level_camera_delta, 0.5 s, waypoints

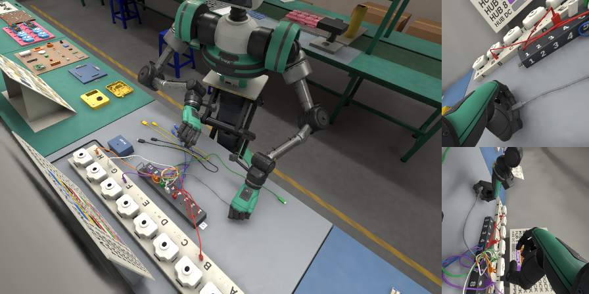R -103 635 575, -51 68 -52, 46 -29 -84, 14, tips 17 27 107, 17 67 107, 6 43 75, -10 40 66, -21 39 59. L 106 800 402, 1 100 -1, 55 0 84, 1, tips 17 -35 107, 19 -59 107, 6 -43 74, -10 -40 66, -22 -39 60. Base. Camera 796, 4 74 67, 100 -6 0

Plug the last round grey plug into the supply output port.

R500500500500500500501t500500500i500500500m500500500r500500500l500500500 L501503501501500499499t501496497i501505497m500500496r500500496l501500496 B500500500
